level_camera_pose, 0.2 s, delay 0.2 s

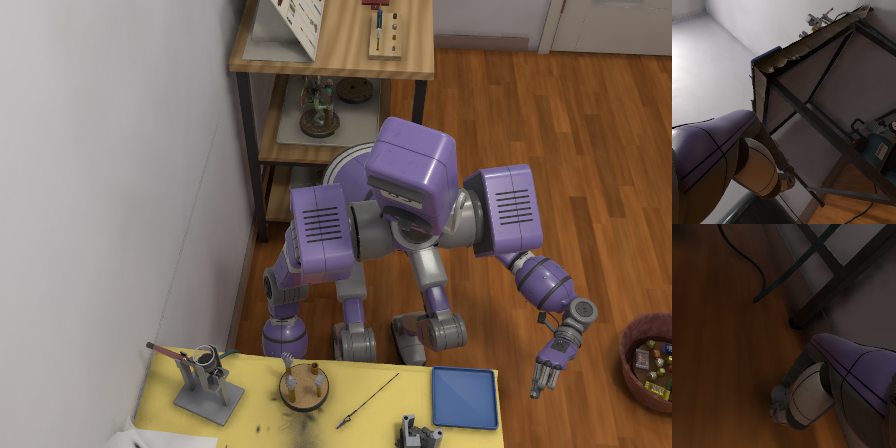R -205 1797 760, -7 99 8, -67 1 -74, 9, tips 15 29 124, 15 63 125, 6 44 68, -10 41 60. L 451 1415 695, -32 64 -70, 50 74 46, 0, tips 15 -38 124, 19 -49 125, 6 -44 68, -10 -41 60. Base. Camera 1827, 0 76 65, 100 0 0
R449949440493599508433501426009t500500500i500500500m500500500r500500500 L613854424468564430550574546000t500500500i500500500m500500500r500500500 B500500500

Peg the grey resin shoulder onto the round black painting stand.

R451937442493599508433501426000t501511497i501490497m500500496r500501497 Lt500497499i500499500
